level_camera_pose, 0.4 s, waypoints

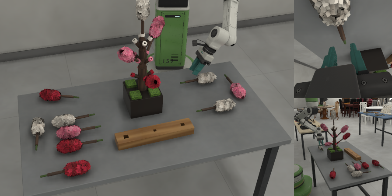R 256 1210 1701, -50 85 -15, 27 -1 -96, 32. Base. Camera 2005, 1 63 77, 100 -1 0
R564802675450585485527499404032 B500500500

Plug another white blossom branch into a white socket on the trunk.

R561814674452587485531500405032
